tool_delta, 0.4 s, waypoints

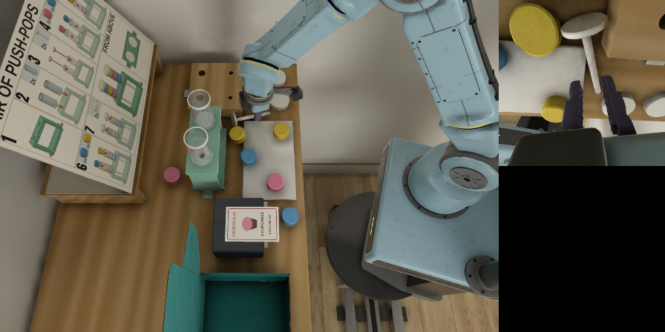R 2 771 478, -4 100 0, -28 -1 96, 22. Base. Camera 813, -2 92 40, 100 2 0

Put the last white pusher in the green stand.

R514507521499501499500 B500500500
